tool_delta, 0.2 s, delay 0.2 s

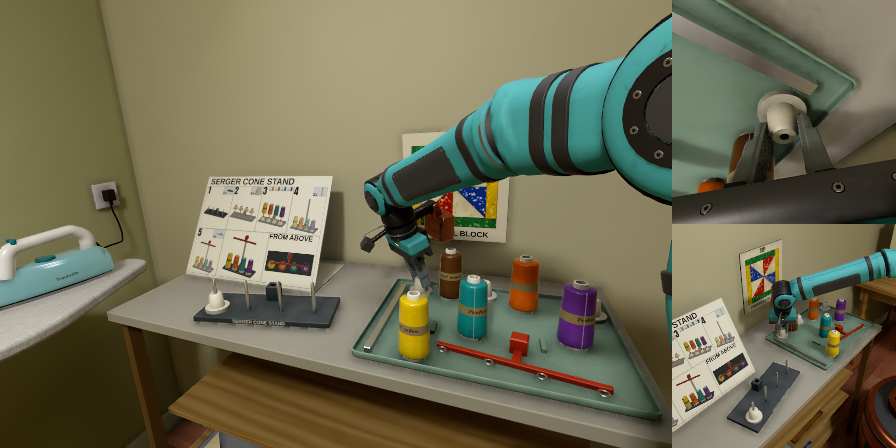R 173 340 760, 32 94 11, -32 0 95, 28. Camera 379, -2 25 97, 100 6 0

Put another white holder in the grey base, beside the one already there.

R491502449499500495492
